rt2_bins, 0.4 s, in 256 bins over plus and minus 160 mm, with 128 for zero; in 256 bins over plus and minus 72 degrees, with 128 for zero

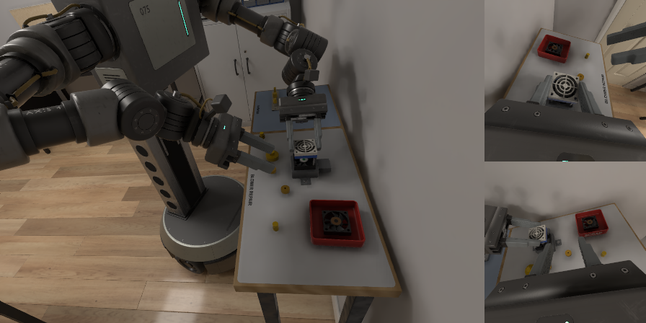R 524 -260 118, 78 29 -56, 35 -94 0, 49. L 572 -154 75, 29 -80 -53, -94 -35 0, 50. Base. Camera 693 -612 461, -41 63 -66, 89 43 -15

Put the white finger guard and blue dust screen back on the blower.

0 128 128 128 128 128 128 141 127 127 125 128 128 128 146 128 128 128
